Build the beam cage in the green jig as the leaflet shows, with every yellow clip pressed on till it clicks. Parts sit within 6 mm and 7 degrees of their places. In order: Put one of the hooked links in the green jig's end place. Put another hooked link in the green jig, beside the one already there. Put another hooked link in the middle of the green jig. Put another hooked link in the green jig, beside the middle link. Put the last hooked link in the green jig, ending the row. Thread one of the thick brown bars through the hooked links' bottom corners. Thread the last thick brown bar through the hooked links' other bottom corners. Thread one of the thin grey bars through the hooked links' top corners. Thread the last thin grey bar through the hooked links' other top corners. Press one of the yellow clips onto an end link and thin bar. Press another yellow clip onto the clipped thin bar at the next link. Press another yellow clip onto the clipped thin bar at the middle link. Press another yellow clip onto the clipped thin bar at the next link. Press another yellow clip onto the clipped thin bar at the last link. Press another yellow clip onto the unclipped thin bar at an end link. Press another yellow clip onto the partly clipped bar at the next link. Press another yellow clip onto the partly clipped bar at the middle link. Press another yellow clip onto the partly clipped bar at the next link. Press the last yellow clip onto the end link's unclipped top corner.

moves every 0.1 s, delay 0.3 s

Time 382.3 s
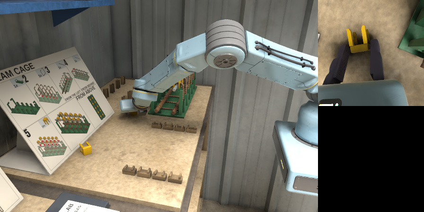C523 R478607496479571567596501529037e541526419

hold
hold
hold
hold
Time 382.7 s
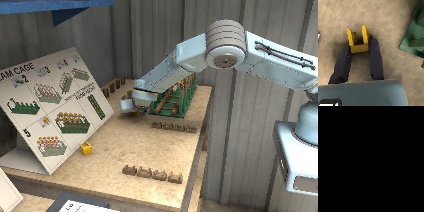C523 R478607496479571567596501529025e541526419

hold
hold
R500493500
R500485500499501501500
R502474501496503502500
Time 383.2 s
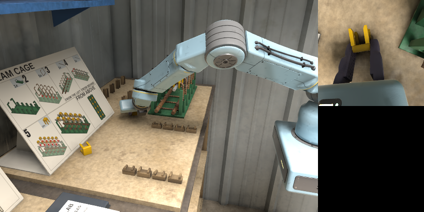C523 R478607496479571567596501529024e541526419

R505465504492507504500
R512456511486514507500
R519451518480519509500
R524450524479522510500
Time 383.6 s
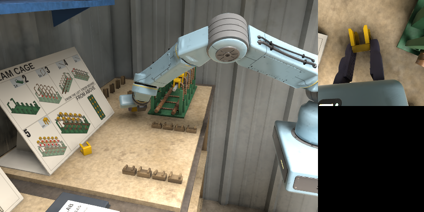C523 R479599496479573565596504526024e545516422

R528452527480524509500
R531458530481526509500e526469534
R534464534482528511500
R537471538483530513500
